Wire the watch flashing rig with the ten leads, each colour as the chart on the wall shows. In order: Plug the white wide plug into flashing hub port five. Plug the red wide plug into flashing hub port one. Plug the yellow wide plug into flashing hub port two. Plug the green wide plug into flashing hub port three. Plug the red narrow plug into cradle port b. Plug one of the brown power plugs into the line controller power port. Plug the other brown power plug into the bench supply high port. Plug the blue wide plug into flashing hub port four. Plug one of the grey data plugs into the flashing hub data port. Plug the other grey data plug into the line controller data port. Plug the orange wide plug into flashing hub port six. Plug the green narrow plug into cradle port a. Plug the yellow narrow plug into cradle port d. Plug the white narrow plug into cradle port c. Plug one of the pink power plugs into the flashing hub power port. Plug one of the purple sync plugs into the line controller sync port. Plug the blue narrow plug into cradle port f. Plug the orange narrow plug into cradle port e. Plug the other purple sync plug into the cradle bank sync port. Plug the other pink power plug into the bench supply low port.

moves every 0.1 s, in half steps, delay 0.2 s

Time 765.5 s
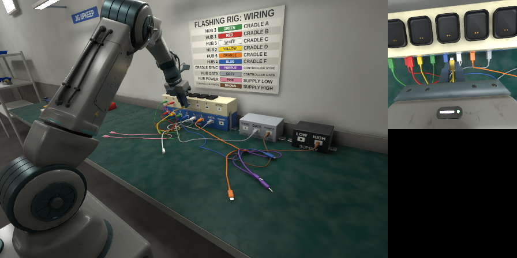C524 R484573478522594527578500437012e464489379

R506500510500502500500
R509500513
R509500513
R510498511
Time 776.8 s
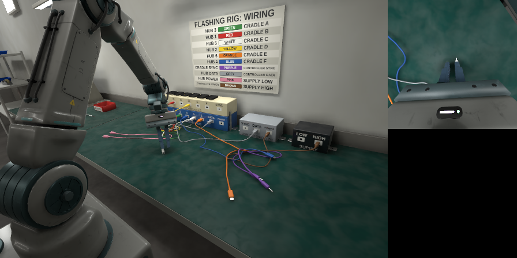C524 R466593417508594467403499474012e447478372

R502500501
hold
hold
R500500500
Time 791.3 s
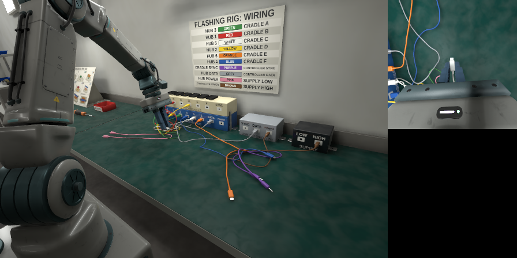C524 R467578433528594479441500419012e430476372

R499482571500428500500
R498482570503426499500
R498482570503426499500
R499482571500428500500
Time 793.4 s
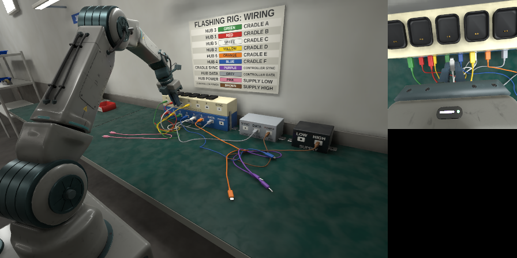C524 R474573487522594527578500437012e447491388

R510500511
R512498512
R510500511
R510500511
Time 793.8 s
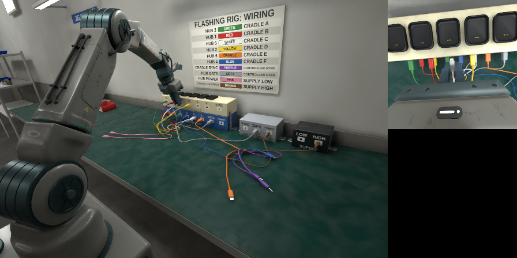C524 R476573488522594527578500437012e447492389

R508500511
hold
hold
hold
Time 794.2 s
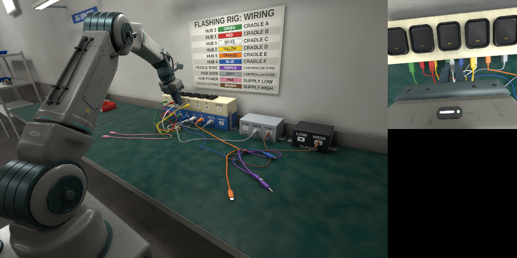C524 R476573489522594526578499437012e448494390

R509500509
R510500511505500498500
R513502515
R515502516
R514500513
hold
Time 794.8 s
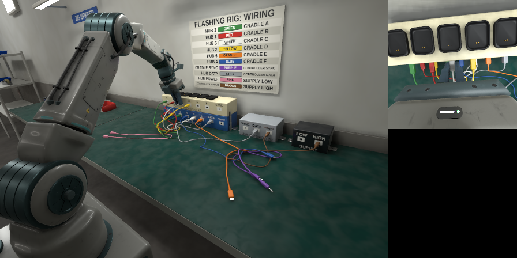C524 R477573490522594527578500437012e449494391

R506500505504500497500
R501500498504500497500
hold
R501500498
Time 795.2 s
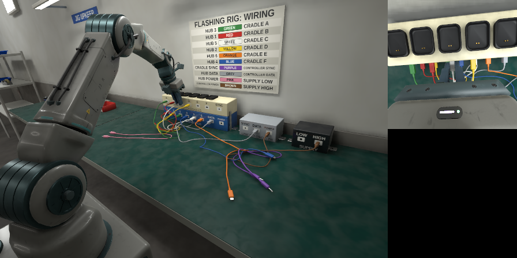C524 R477573490521594526578500437012e449495391

hold
hold
R502500496500502500512
hold
hold
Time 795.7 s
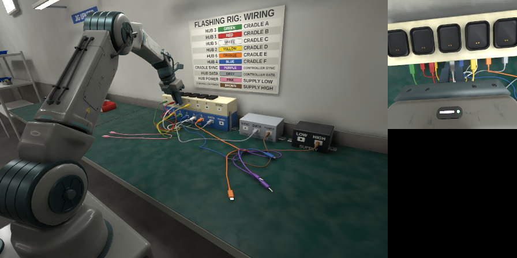C524 R477573490522594527578500437012e448493390

R499500502
R493488497
R481468489
R457456479500492500500
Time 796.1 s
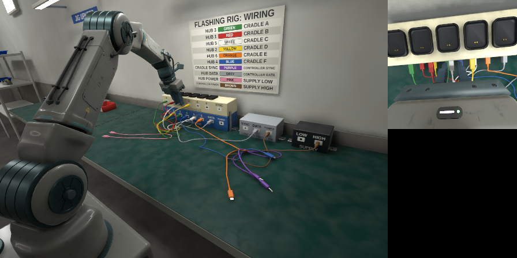C524 R477573490522594527577500436024e448493390

R429468477500482500500
R411488477500466500500
R404504483501450498500
R406512484503436499500
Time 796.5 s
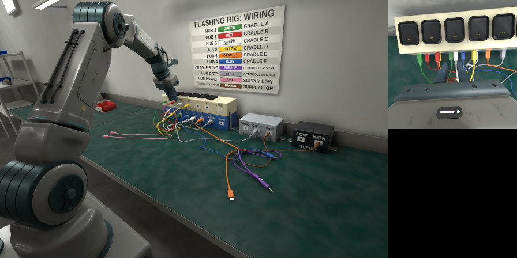C524 R469566487521594529581500441024e445488385

R405518485503432499500
R406520484503430499500
R403520485503430499500
R404520483504430502500e531504495
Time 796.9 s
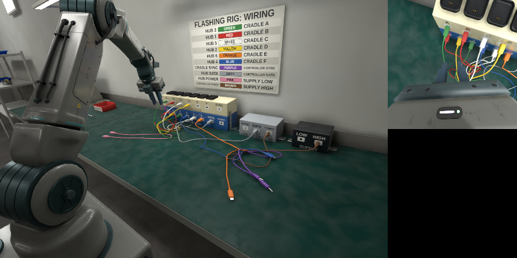C524 R450568484509593536597500477024e444483380

R404520483504430502500e536510504
R404522483504430502500
R402520482502428501500
R403522480501428503500
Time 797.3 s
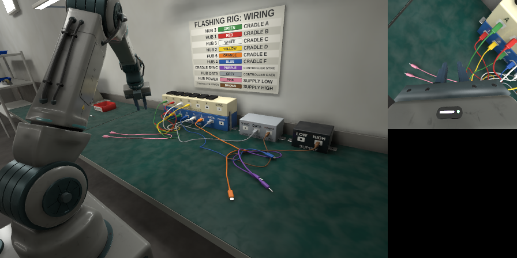C524 R430572480490592538597500525024e449483378

R406522479501430503500
R408526478503432504500
R413530478503434504500
R426540482501446503500
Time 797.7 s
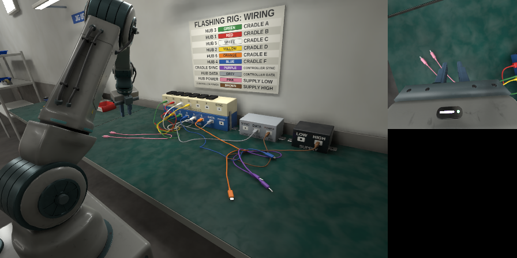C524 R411577477472591529573500568024e454488383

R442550487501464503500
R460552490500480500500
R483542494
R496528498
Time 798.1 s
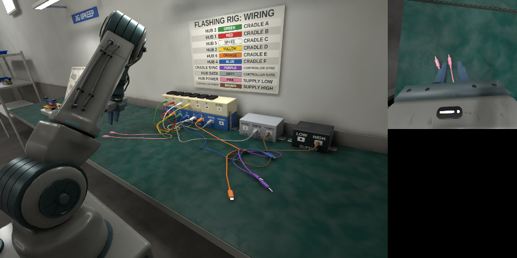C524 R395585474462591518543500590024e456497391

R500516500
R500508500
hold
hold
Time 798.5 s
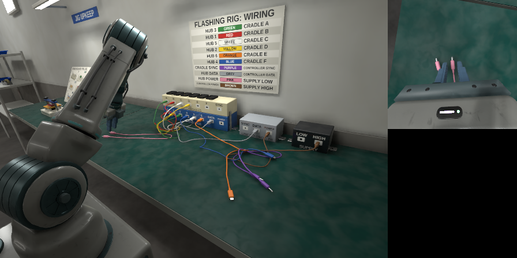C524 R393591473461591516539500592024e456500394

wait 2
R500504500
R500510500
R500512500
R502512501499500497500
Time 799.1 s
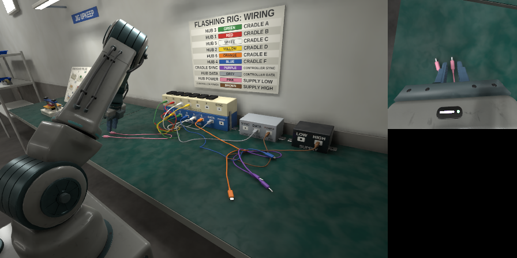C524 R393592473461591517540500592024e456501394

R502512501
R500512500
R500512500
R500512500
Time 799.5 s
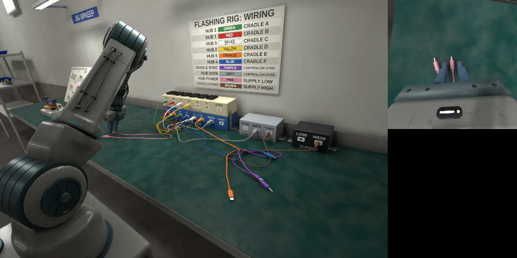C524 R393594473463591516539500592024e455502395

R500514500
R500512500
R500500500
hold
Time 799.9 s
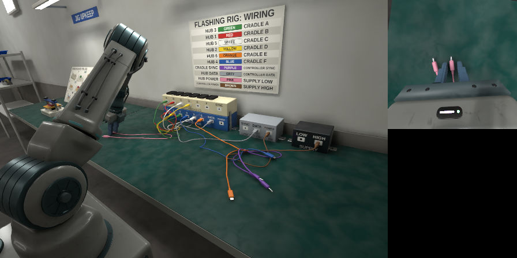C524 R393597473462591516539500592024e455503396

hold
hold
hold
hold
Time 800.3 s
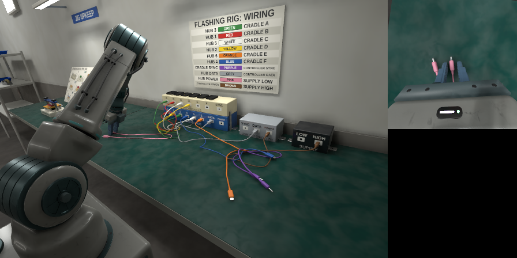C524 R393597473463591516539500592024e455503396

R501500498
R501500498500500500476
hold
hold
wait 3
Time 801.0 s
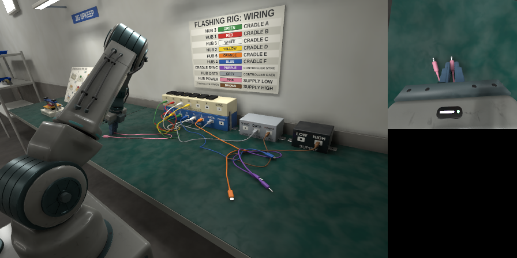C524 R393597473463591516539500592010e455503396

R502470501
R505438498500502500500
R517410488500508500500
R534404476500518500500
R561418461500532500500
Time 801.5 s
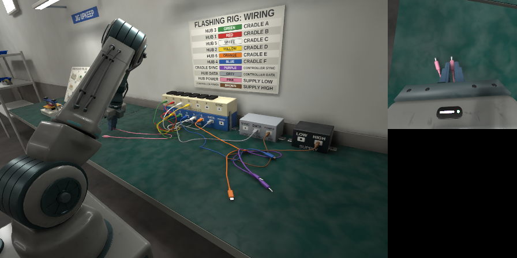C524 R394589473463591517540500591010e455500394

R583440447500544500500
R599466437500552500500
R605484435500554500500
R606494431500554500500
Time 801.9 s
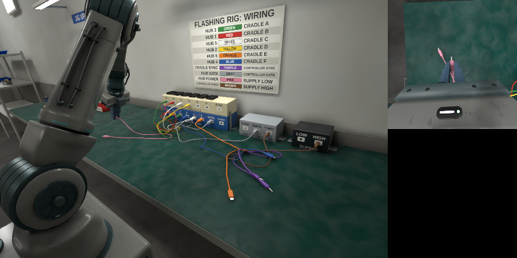C524 R407574464468591526561499579010e457485378

R606494431499554502500
R609494430498554499500
R610494433498554499500
R612496438500554500500
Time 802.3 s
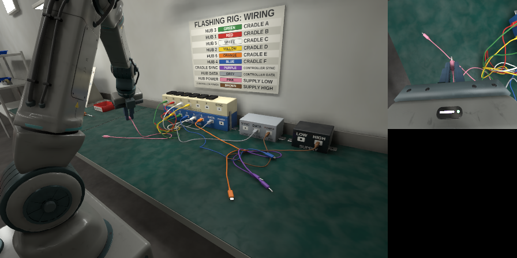C524 R428572450479591536586500550010e455472358

R617498445500556500500
R622502459500556500500
R627506472500554500500
R630508489500554500500
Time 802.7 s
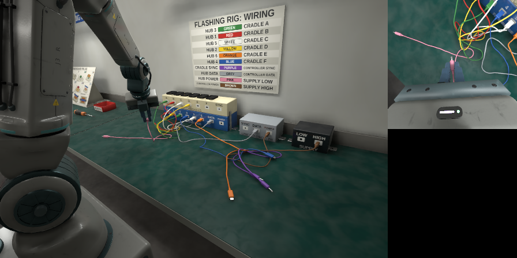C524 R451571438494591541599500514010e448466344

R631512499500554500500
R629512509501556498500
R628516511501556498500
R625516516501554498500
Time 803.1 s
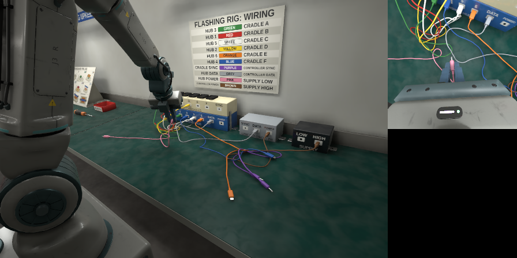C524 R477573436509591541597501477010e449466344

R624522520500550500500
R614532530500538500500
R602544542501526498500
R576550550501514498500
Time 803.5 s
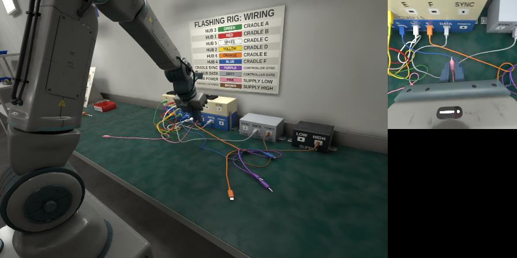C524 R502577438523591535582501443010e455471353

R550550548
R527538537
R515526525
R509512513
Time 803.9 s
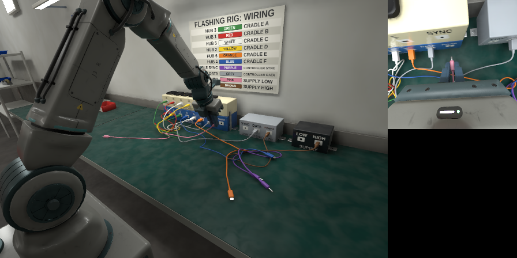C524 R516587447526591533577500436010e464480365

R505504509
hold
hold
hold
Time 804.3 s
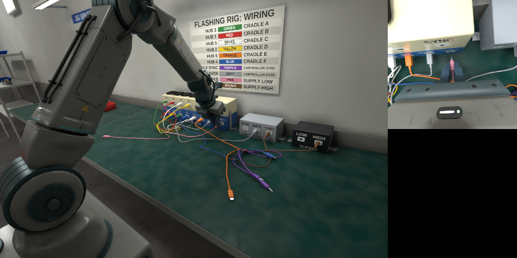C524 R518589450527591533577500436010e467483369

hold
R503498504
R505498509
R509500513
R511500514
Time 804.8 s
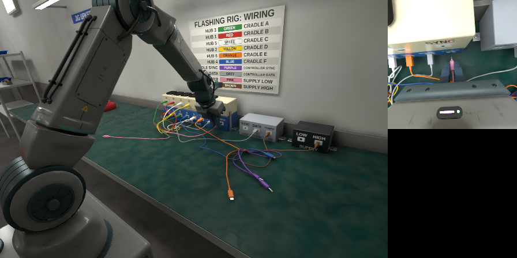C524 R518589450527591533577500437010e467483369

R513500515
R513500515
R515500520501500498500e514512507
R518500522e514514507
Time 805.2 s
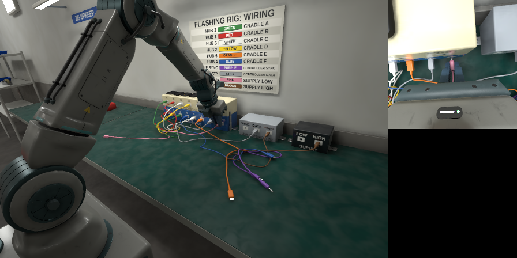C524 R520589453526591532577500437010e468485370

R518500522
R511500514
R505500507
R500500500504500497500
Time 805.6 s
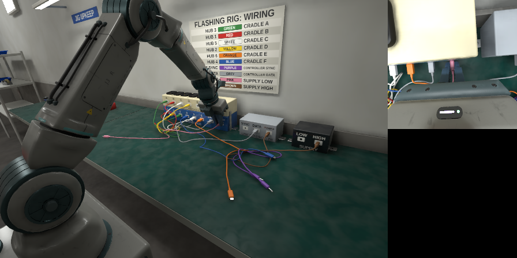C524 R521589454526591531577500437010e471487371

R498500499
hold
hold
R498500499500500500513
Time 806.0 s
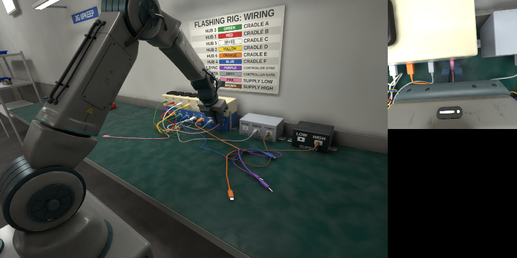C524 R521589454527591532577500437010e470486371

hold
hold
hold
R501496498
R494474488
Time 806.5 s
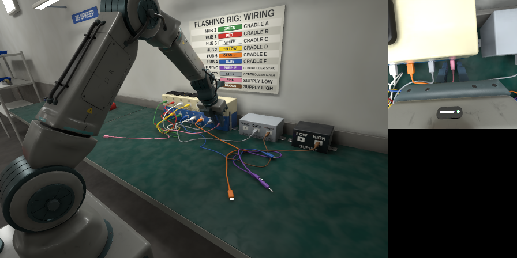C524 R521589454527591532577500437023e470486371

R487450476
R488434452500510500500
R495438431499524502500
R509454416499542502500
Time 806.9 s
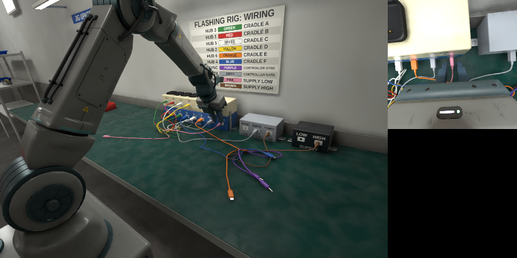C524 R519583451527591532577500436023e468483368

R518472407500558500500
R524492403500566500500
R530502401500570500500
R532508400499570502500
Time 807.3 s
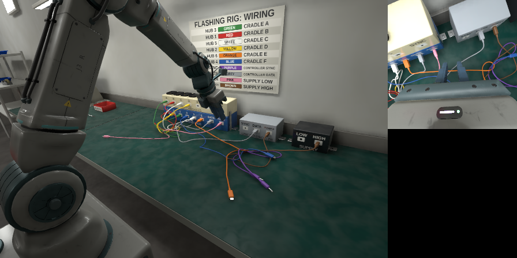C524 R521574434536591523553500415023e458474360

R532508400499570502500
R530508401498570499500
R529508398498572499500
R528508400500572500500
